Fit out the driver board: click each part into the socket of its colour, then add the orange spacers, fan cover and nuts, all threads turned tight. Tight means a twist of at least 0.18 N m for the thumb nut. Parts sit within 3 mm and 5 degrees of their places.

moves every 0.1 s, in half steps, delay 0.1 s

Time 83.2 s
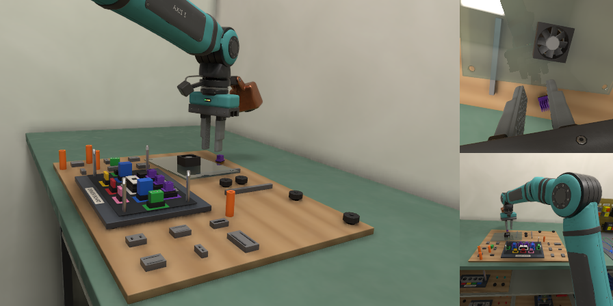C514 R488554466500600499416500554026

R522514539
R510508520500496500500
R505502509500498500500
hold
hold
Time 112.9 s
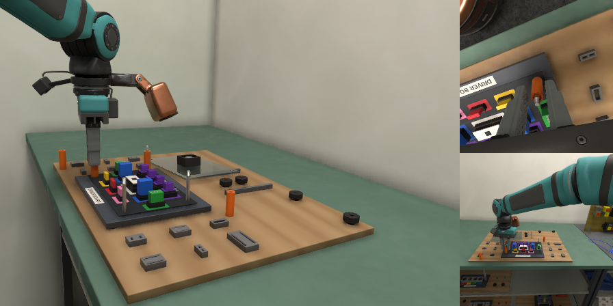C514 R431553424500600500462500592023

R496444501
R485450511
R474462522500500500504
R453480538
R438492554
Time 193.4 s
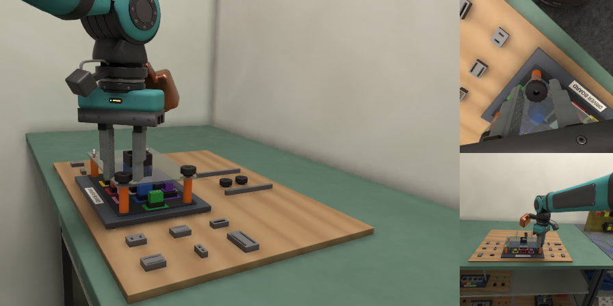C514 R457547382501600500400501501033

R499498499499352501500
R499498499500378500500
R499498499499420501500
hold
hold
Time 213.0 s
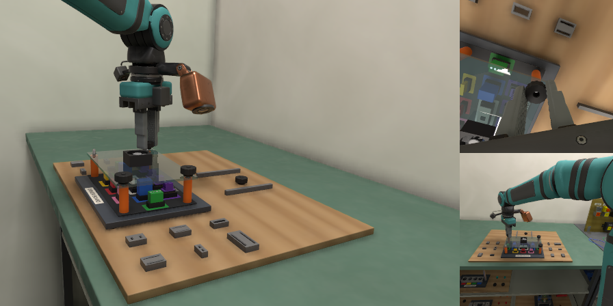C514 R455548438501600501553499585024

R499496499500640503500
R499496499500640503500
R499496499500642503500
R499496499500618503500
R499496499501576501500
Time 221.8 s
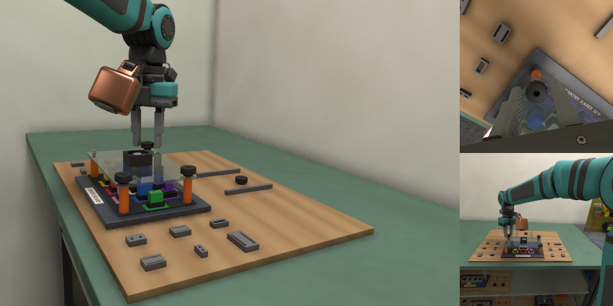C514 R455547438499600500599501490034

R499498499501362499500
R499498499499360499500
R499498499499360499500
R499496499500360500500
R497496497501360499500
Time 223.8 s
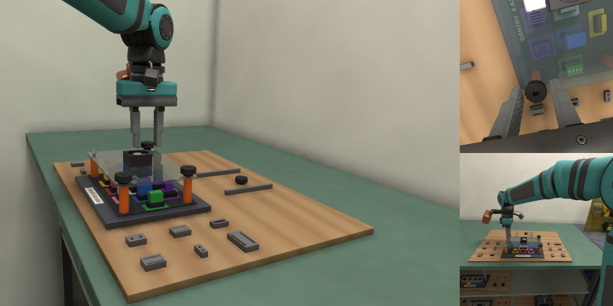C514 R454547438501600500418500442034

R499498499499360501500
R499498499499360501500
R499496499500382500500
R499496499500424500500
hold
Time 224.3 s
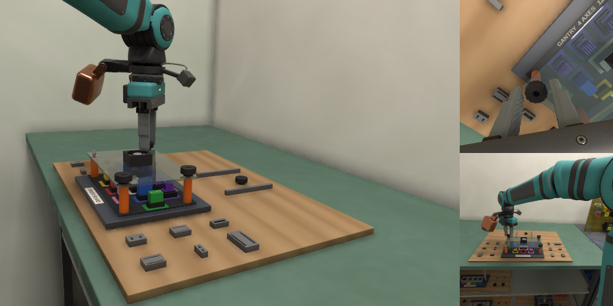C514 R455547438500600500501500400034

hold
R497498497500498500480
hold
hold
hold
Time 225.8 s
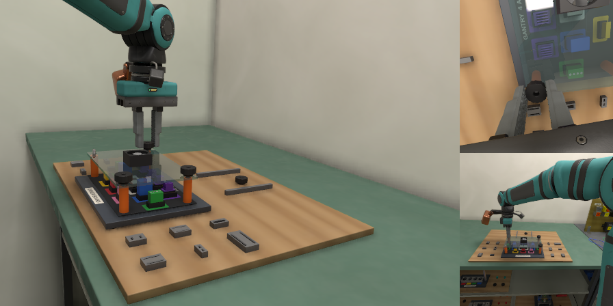C514 R455547438500600500413500451024

R499496499500638500500
R499496499500638500500
R499496499500640500500
R499496499500640500500
R497496497500640500500
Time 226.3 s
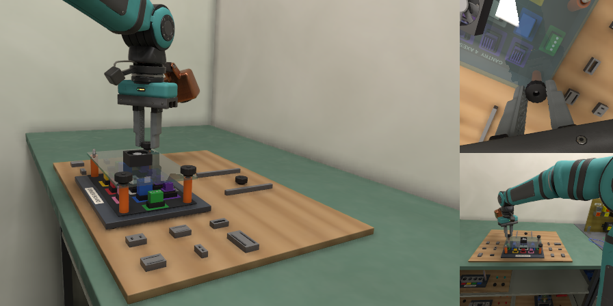C514 R455548438500600500410500544024

R499496499500638500500
R499496499500638500500
R499496499500640500500
R499496499500640500500
R499496499500640500500
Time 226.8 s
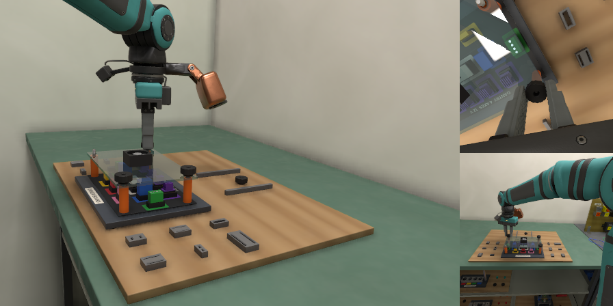C514 R455548438500600500485500599024

R499496499500638500500
R499496499500638500500
R499496499500640500500
R499496499500640500500
R499496499500628500500
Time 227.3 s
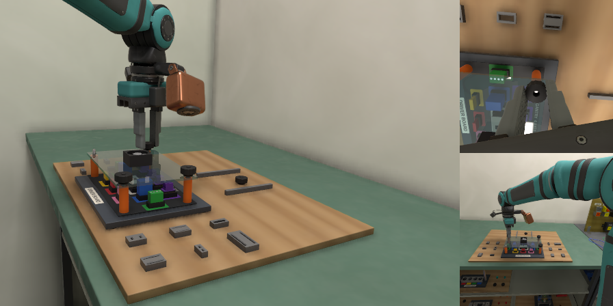C514 R455548438500600500573500568024

R499496499500606500500
R499496499500576500500
R499496499500544500500
hold
hold
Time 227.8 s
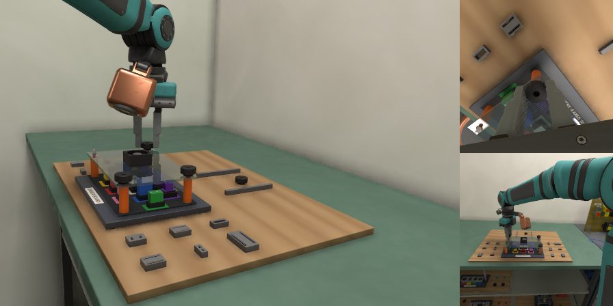C514 R455548438500600500600500506024

hold
hold
R499496499500502500511
hold
hold
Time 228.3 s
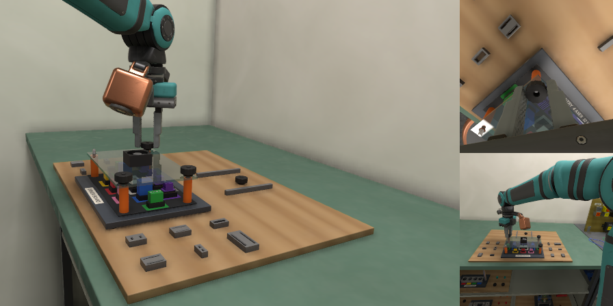C514 R455548438500600500600500503035

hold
R499488496
R499474496
R503464497500494500500
R510462496500484500500
R527470497500464500504
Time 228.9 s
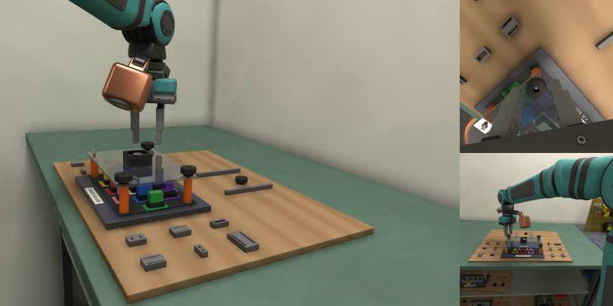C514 R455545438500600500600500503035

R547478495500438500500
R571490494501410499500
R592500494501390499500
R608510493501378499500
R616520491500374500500
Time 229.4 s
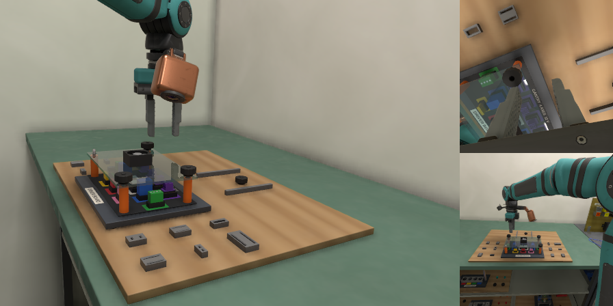C514 R465541437500600500589500546039

R622532491500372500500
R624540490501372499500
R621546489501372499500
R609550489501378499500
R595552491500388497500
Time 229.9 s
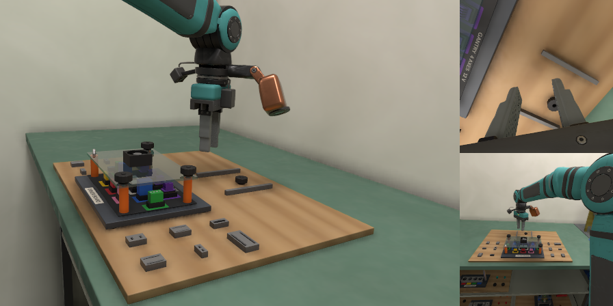C514 R489548436499600500521500598039

R572548493500410497500
R550542495501434499500
R527528497501462499500
hold
hold
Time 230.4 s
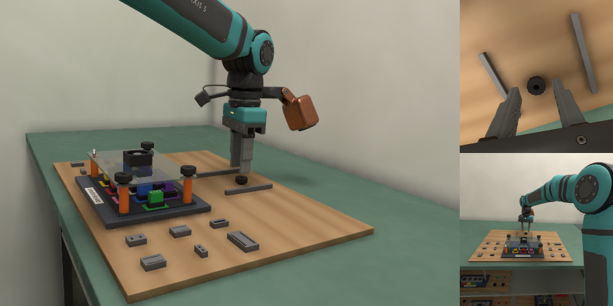C514 R503557435499600500461500592039

hold
hold
R500504497
R500514497
R500522497
R499524499
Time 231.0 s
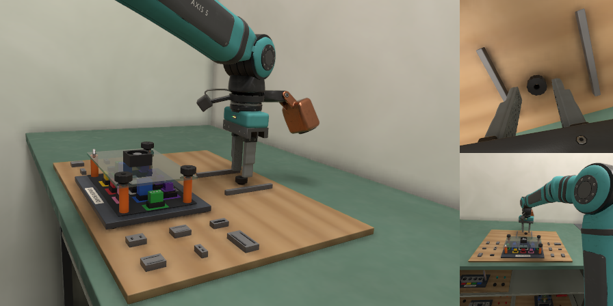C514 R504559435500600500460500591039

R499518499
R499512499
hold
hold
hold
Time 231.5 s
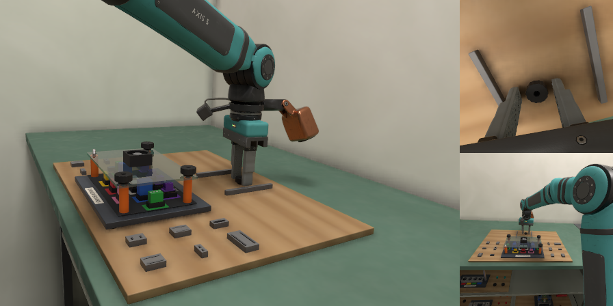C514 R504563435500600500460500591039

R499496499500500500475
hold
hold
hold
hold
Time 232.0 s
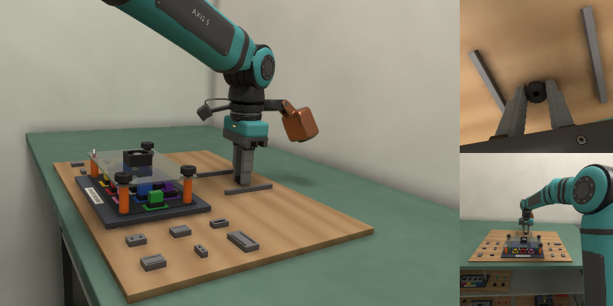C514 R504563435500600500460500591024

hold
R499488499
R497478497500498500500
R490466495500490500500
R479456495501476499500
R461448493501450499500
R440444490501422499500
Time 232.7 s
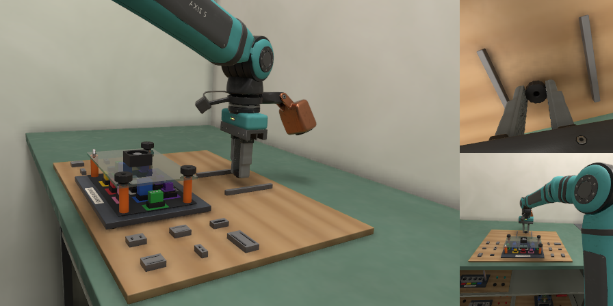C514 R502558435500600500453500588024

R413442485500394500500
R390442481500376500500
R369442479499364501500
R359446477499358501500
R355452476499356501500
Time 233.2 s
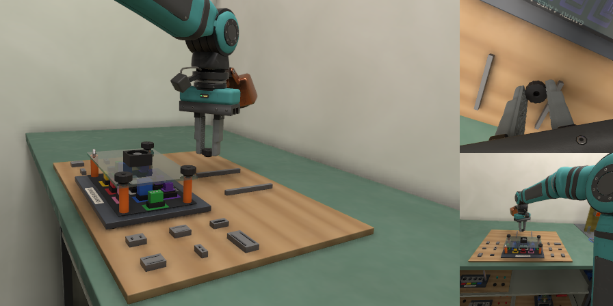C514 R483547432501600500405501531024

R354460477500356503500
R354470477500356503500
R354480477500356503500
R358492476500356503500
R365500477500358503500
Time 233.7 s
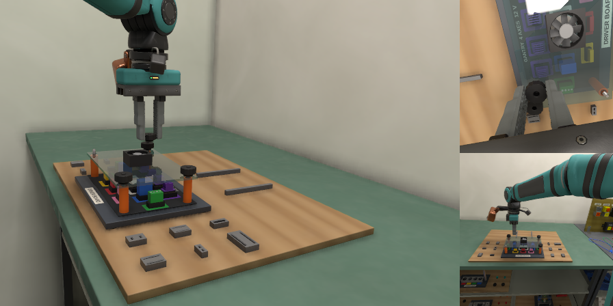C514 R454541428501600500423501436024

R382508481499370501500
R402512485499386501500
R428512487499414501500
R454510491501440501500
R473506495501466501500
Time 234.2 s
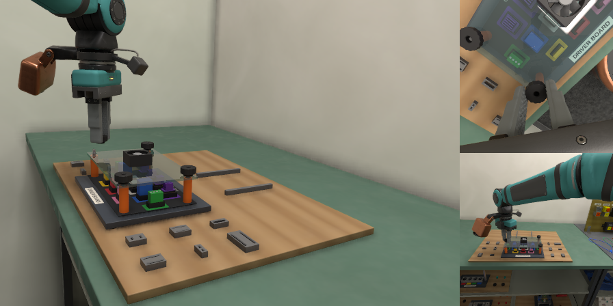C514 R434543425500600500494500400024

hold
hold
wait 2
R499504499
R499508499
R499512499
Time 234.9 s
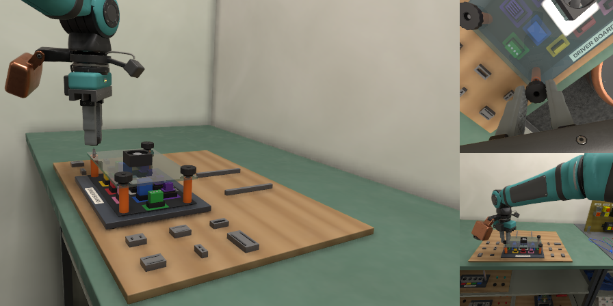C514 R432544424500600500504500400024

R497512497
R497512497
R497510497
R499508499
hold
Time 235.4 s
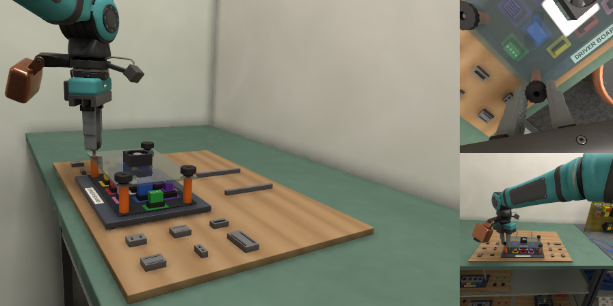C514 R432546424500600500504500400024

hold
R499500499500546500500
R499500499500590500500
R499500499500630500500
R499500499500642500500
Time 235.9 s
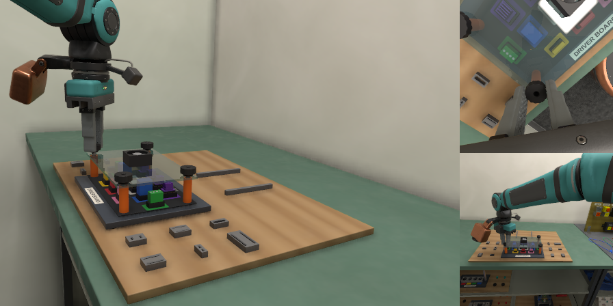C514 R432547424500600500486500401024

R499500499501646499500
R499500499501646499500
R499500499501646499500
R499500499501646499500
R499500499500646497500
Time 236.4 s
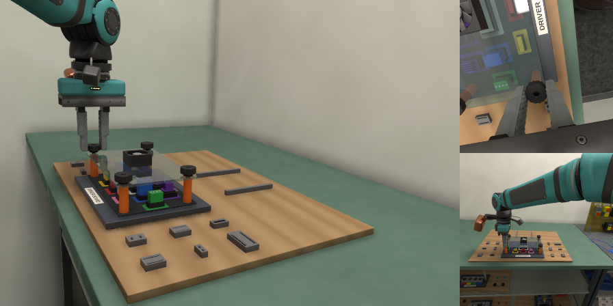C514 R432547424499600500410499457024

R499500499500646497500
R499500499499648499500
R499500499499648499500
R499500499499648499500
R499500499499646499500
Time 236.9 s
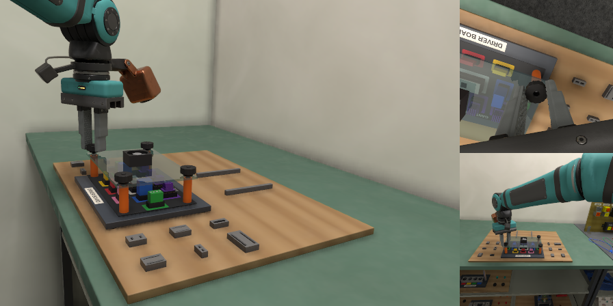C514 R432547424500600500416499554024

R499500499499646499500
R499500499500646500500
R499500499500646500500
R499500499500646500500
R499500499499646501500
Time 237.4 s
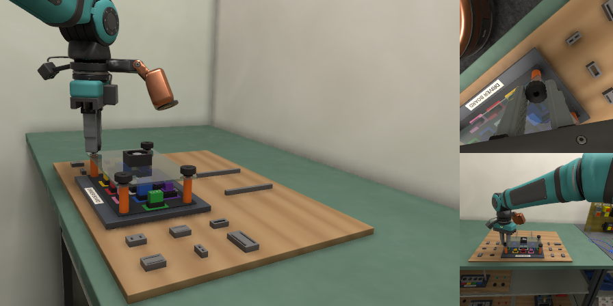C514 R432547424500600501501499600024

R499500499499646501500
R499500499499646501500
R499500499499646501500
R499500499501646501500
R499500499501638501500
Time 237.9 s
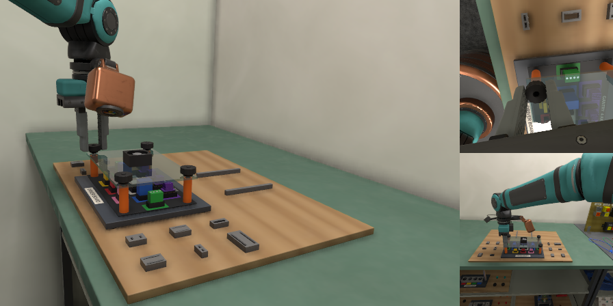C514 R432547424501600500585499552024

R499500499501602501500
hold
hold
hold
hold
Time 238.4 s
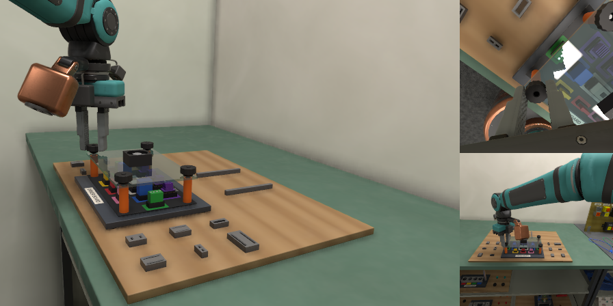C514 R432547424501600499600499491024

hold
R499498499501500501510
R499498499501500501509
hold
hold
R497498497501476501500
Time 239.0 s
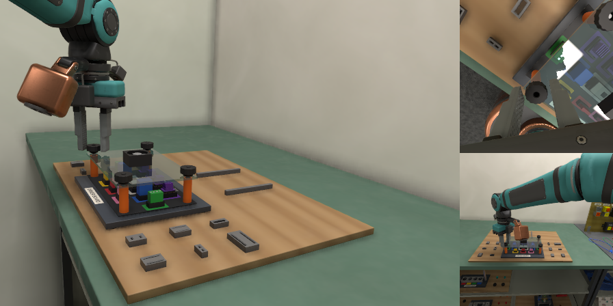C514 R432547425500600500599499490033

R497498497500432500500
R499498499500390500500
R499498499500366500500
R499498499500358500500
R499498499500356500500
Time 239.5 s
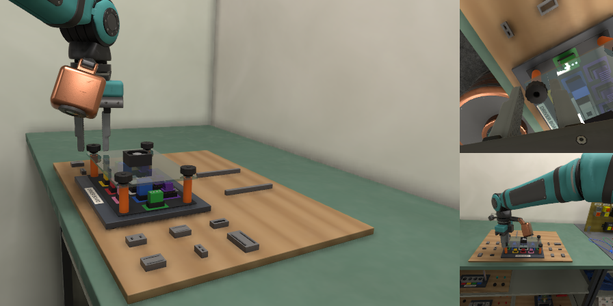C514 R432547424500600500593500536033

R497496497500354500500
R499496499500354500500
R497496497501356499500
R500498497501356499500
R499498496501356499500
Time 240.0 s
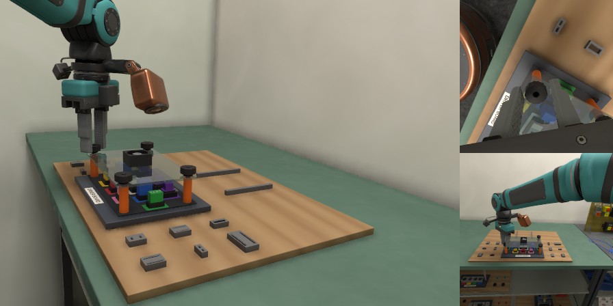C514 R432547425500600499519501598033

R500498497500354500500
R499498499500354500500
R499498499500356500500
R499498499501356501500
R499496499501356501500
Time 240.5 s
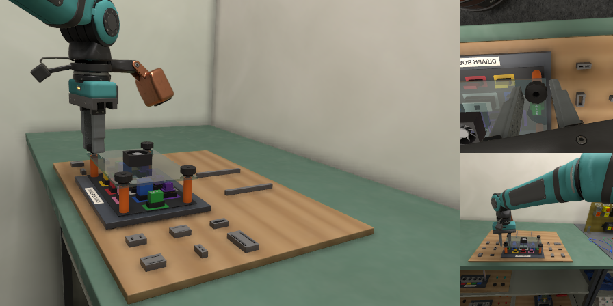C514 R432547425500600499427501569033

R499496499501354501500
R499496499500354500500
R497498497500356500500
R499498496500356500500
R500498497500356500500
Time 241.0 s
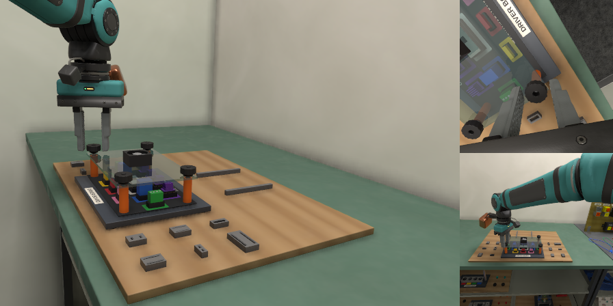C514 R431547425500600500403500475033

R500498497500354500500
R499498499500356500500
R499498499499356501500
R499496499499380501500
R499496499499422501500
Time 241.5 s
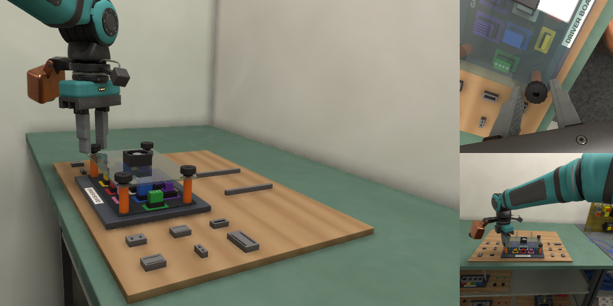C514 R431548424501600500469500405033

hold
hold
R499498499500498500481
hold
hold
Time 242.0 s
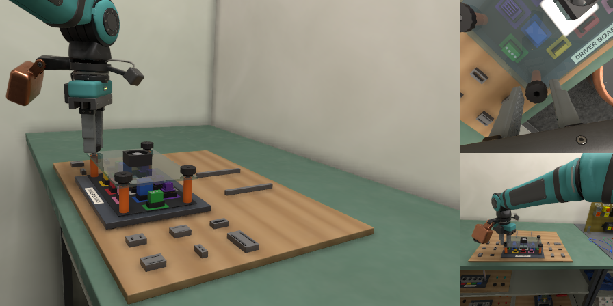C514 R432547424500600500503500400025

hold
R499498499500524500500
R499498499500568500500
R499498499501608499500
R499498499501634499500
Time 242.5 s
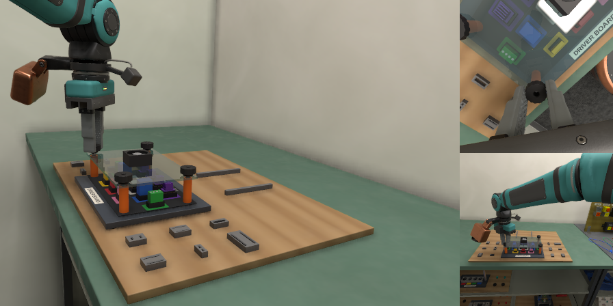C514 R432547424500600499484499401024

R499498499501642499500
R499498499501644499500
R499498499500644500500
R499498499500644500500
R499498499500644500500
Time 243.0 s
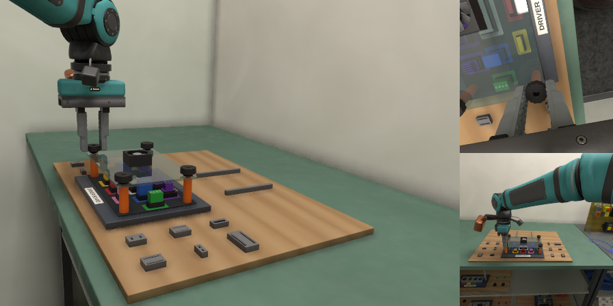C514 R432547424500600500409500458024

R499498499500646500500
R499498499500646500500
R499498499500646500500
R499498499500644500500
R499498499500644500500
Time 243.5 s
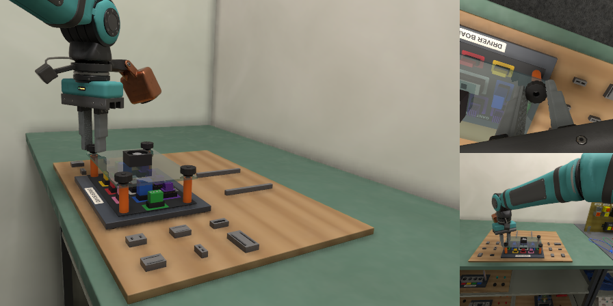C514 R432547424500600500416500555024

R499498499500644500500
R499498499500644500500
R499498499500644500500
R499496499500644500500
R499496499500644500500
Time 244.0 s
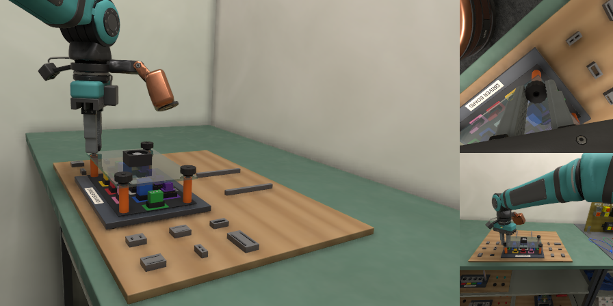C514 R432547424500600500501500600024

R499496499500646500500
R499496499500646500500
R499496499500646500500
R499496499500644500500
R499496499500644500500
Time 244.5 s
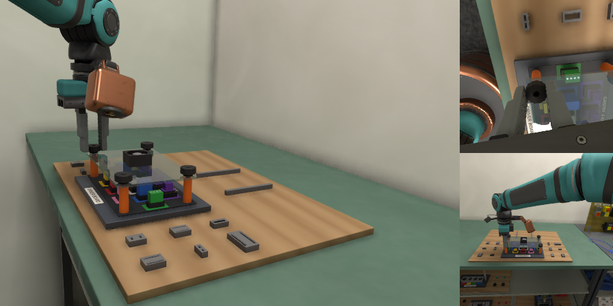C514 R432548424500600500585500552024

R499496499500620500500
R499496499500578500500
hold
hold
hold
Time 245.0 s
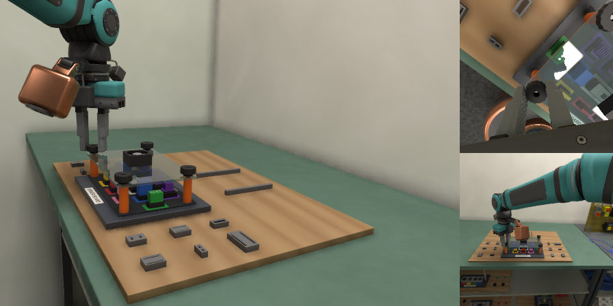C514 R432548424500600500600500491024

hold
R499496499500500500510
R499496499500500500509
hold
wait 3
R499498499500492500500
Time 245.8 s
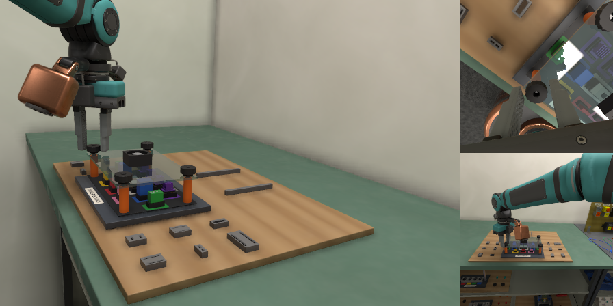C514 R432547424500600500600500491033

R497498497500456500500
R497498497500412500500
R497498497500376500500
R499498499500360500500
R499498499500356500500
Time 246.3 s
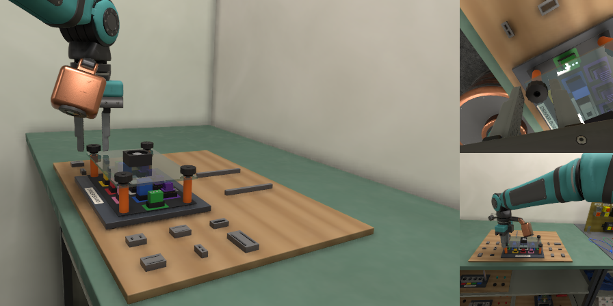C514 R431547424500600500593500537033

R499498499500356500500
R500496497501356499500
R500496497501354499500
R500496497501354499500
R497498497500354500500
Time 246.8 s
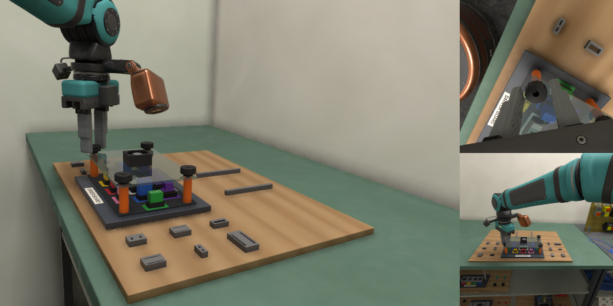C514 R432547424500600500519500598033

R499498499500356500500
R499498499500356500500
R499498499501356499500
R497498497500356500500
R497498497501354501500
